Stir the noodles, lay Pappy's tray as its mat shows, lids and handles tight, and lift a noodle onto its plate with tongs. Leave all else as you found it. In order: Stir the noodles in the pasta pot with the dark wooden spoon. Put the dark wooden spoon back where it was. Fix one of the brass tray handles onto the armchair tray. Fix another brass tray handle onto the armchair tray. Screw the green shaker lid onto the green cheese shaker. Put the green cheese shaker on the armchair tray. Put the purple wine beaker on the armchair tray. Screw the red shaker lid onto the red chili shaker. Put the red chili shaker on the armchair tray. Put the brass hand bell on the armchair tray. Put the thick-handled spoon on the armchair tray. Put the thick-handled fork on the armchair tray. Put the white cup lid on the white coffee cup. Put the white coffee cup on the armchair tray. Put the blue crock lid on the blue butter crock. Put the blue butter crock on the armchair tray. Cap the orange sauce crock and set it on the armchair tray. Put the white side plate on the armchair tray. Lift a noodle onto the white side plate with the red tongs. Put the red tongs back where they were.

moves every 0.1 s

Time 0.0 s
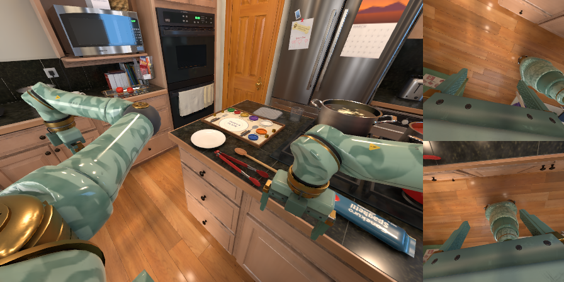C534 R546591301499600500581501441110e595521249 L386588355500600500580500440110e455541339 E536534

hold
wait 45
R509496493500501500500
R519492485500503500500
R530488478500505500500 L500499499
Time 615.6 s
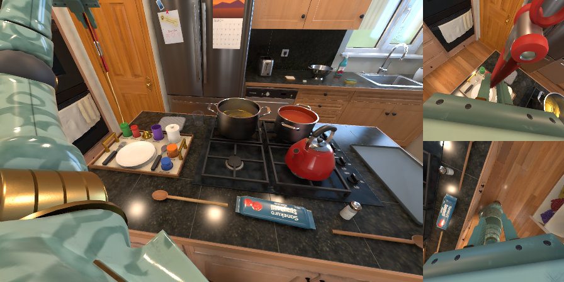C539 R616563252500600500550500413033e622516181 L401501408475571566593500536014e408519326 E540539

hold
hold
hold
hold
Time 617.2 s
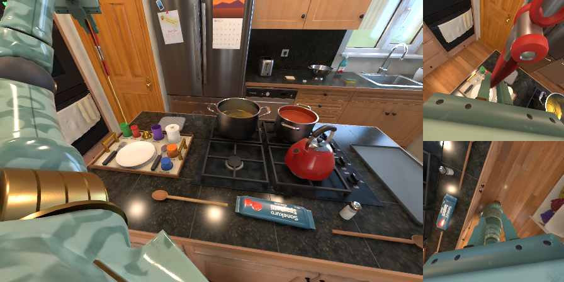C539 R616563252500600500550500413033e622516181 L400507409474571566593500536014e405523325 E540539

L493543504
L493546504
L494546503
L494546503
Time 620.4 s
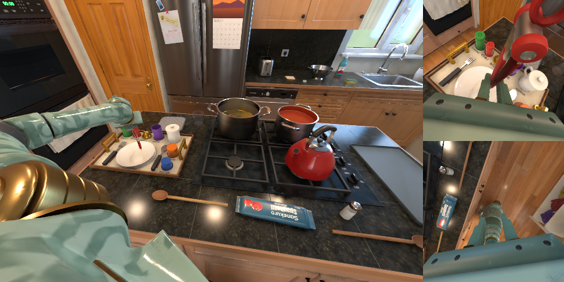C539 R616563252500600500550500413033e622516181 L406600408475571566593500536014e389545308 E540539

L492514509501499500500
L495507505
L498502501500500500510
L499500499499500500507
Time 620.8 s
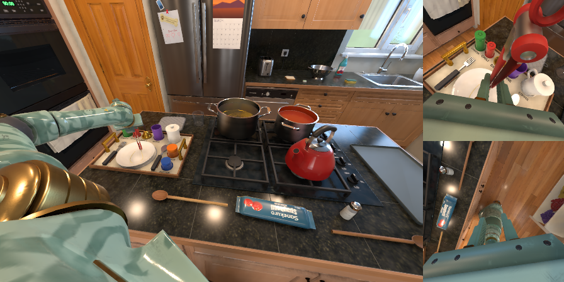C539 R616563252500600500550500413033e622516181 L403605412475571566593500536025e391544311 E540539

L499499499500500500500
L500498500500500500494
L500497500
L501491500
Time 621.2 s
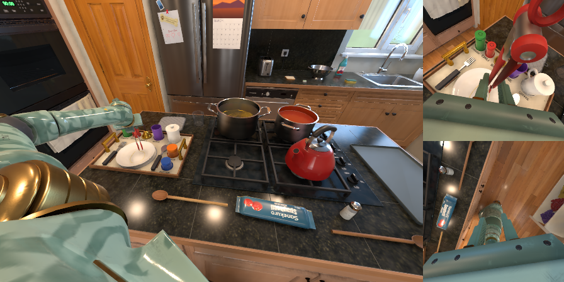C539 R616563252500600500550500413033e622516181 L403605412475571566593500536020e391544311 E540539

L500483499
L500478499
L500476499
L500478500
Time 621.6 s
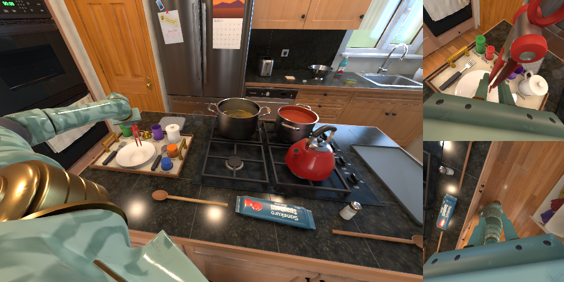C539 R616563252500600500550500413033e622516181 L403597412475571566593500536020e389544309 E540539

L500482500
L501489500
hold
L500499500
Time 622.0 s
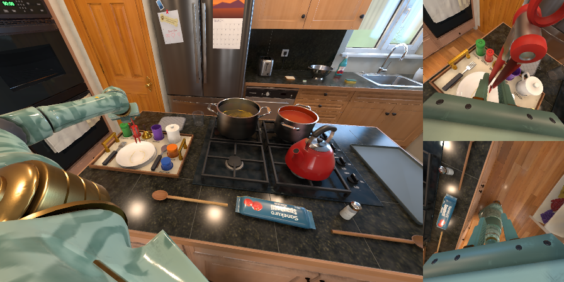C539 R616563252500600500550500413033e622516181 L403592412474571566593500536020e389544309 E540539

L500500500500500500490
L500500500500500500490
L500499500500500500491
L500499499500500500494
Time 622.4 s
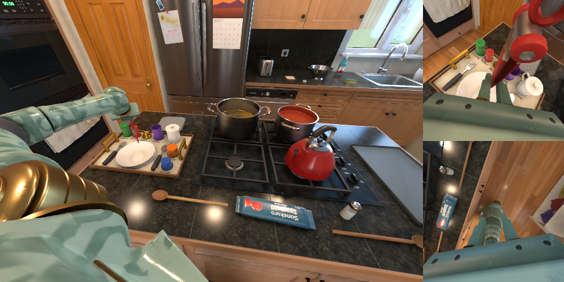C539 R616563252500600500550500413033e622516181 L403592412474571566593500536012e389544309 E540539

L500499499500500500494
L500499499501500500494
hold
L500499500500500500500
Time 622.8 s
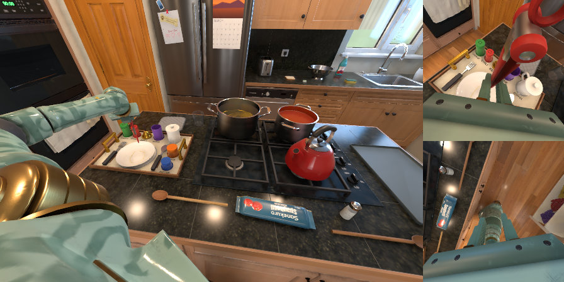C539 R616563252500600500550500413033e622516181 L403592412475571566593500536012e389544309 E540539

hold
hold
hold
L501487498
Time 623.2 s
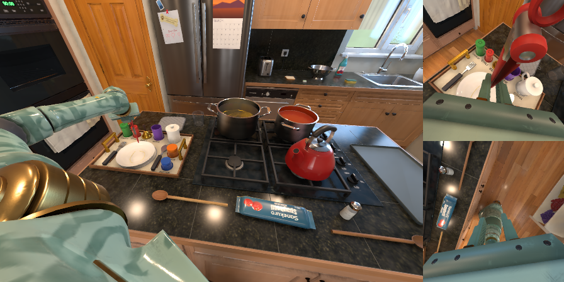C539 R616563252500600500550500413033e622516181 L403592412475571566593500536012e389544309 E540539

L505475495498499499500
L516472486494497495500
L528478476491496491500
L536491470488494489500
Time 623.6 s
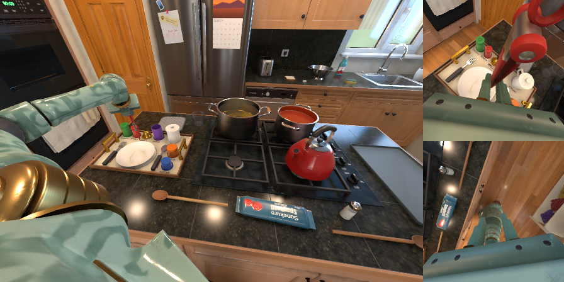C539 R616563252500600500550500413033e622516181 L409582407477577560592496539012e389543308 E540539

L538504468487494488500
L539512467486493488500e504498506
L539515466486493487500e504500506
L540515466486494487500e504499506
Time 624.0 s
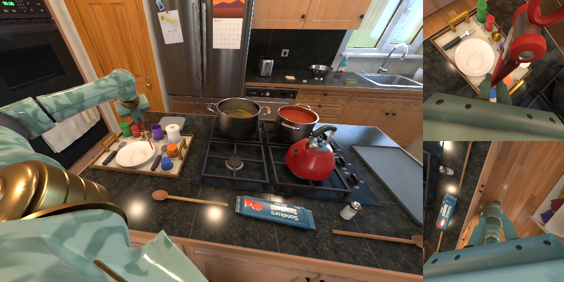C539 R616563252500600500550500413033e622516181 L425586393487590542586489549012e390542310 E540539

L540514466486494487500e504497506
L540514466486493488500e504497506
L540514466486493488500
L541515466486494487500
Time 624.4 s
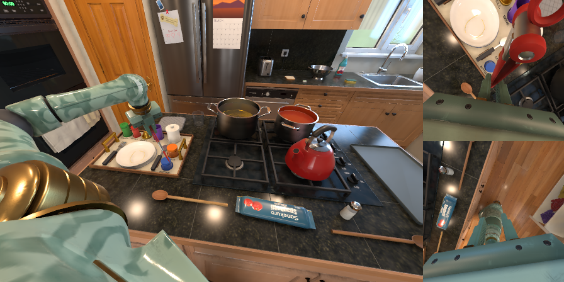C539 R616563252500600500550500413033e622516181 L441592379500597523579485560012e392541313 E540539

L541514466486494487500
L541513465486493487500
L540513465486493487500
L540512466486493487500
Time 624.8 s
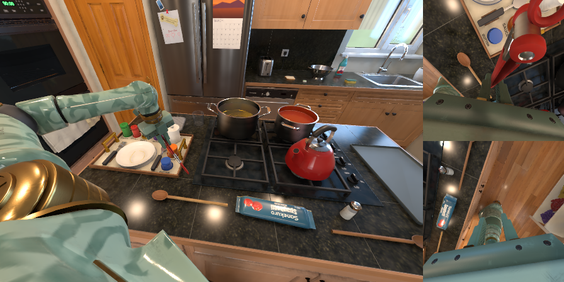C539 R616563252500600500550500413033e622516181 L458598365517598505570484569012e393540315 E540539

L541512467486494487500
L541512466486494487500
L540512466486493487500
L540511466486493487500
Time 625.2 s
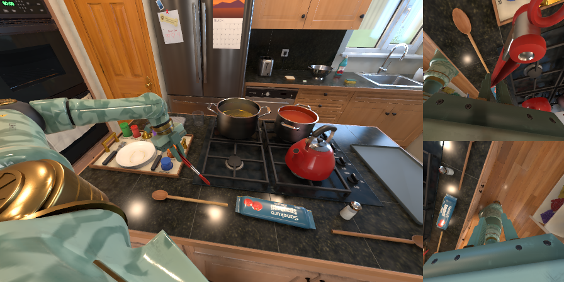C539 R616563252500600500550500413033e622516181 L473602353532594490562487577012e396539318 E540539

L540511467486493487500
L540511467486493487500
L540511468486493487500
L538510470487494488500
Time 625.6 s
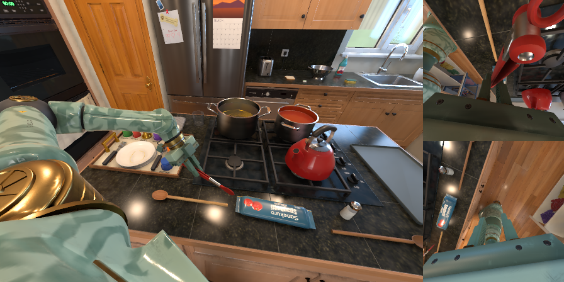C539 R616563252500600500550500413033e622516181 L492608338552582475552494585012e400539323 E540539

L534508472488494489500
L526507478491495492500
L517505485494497494500
L509502492
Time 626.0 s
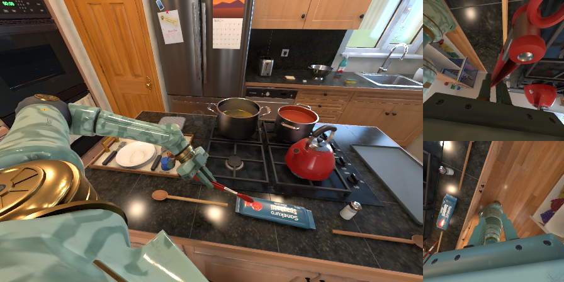C539 R616563252500600500550500413033e622516181 L503611329563571468546499589012e405541327 E540539

L503500497499499499500
hold
L499499500
B500500501
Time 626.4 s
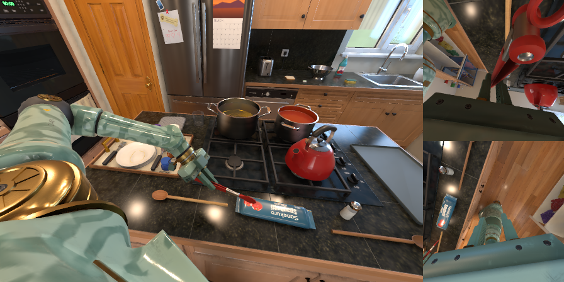C539 R616563252500600500550500413033e622516181 L504611328564570468545500589012e405541327 E540539

B497501510
B491504526
B484506544
L497499499500500499500 B479508557
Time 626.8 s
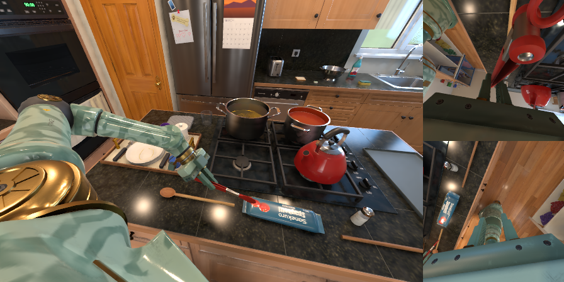C539 R616563252499600500550500413033e621516180 L503611328564570468545500589012e404541327 E540539

L497499499 B477508565
B477509566
B478508562
B482507550
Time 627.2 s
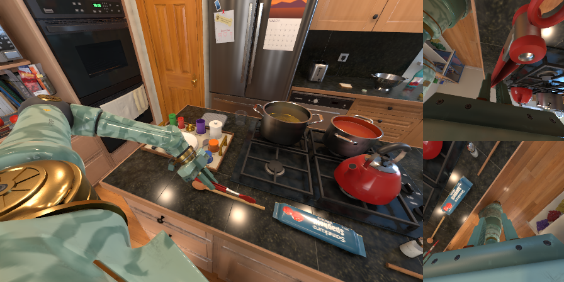C539 R616563252500600500550500413033e622516183 L504611328564570468545500589012e402541325 E540539

B488504535
B494502516
hold
hold
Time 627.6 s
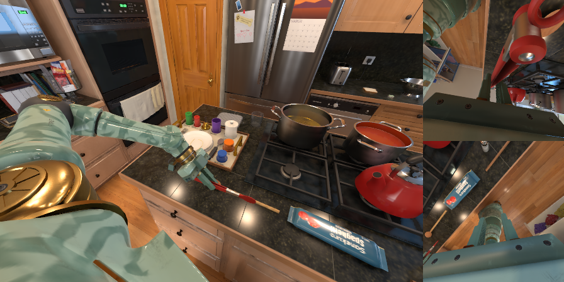C539 R616563252500600500550500413033e622516181 L504611328564570468545500589012e406541327 E540539

hold
hold
hold
hold
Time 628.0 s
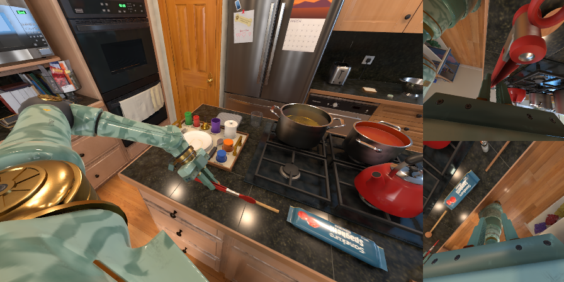C539 R616562252500600500550500413033e622516181 L504611328564570468545500589012e406541327 E540539

hold
L500511501
L499523501
L499534502
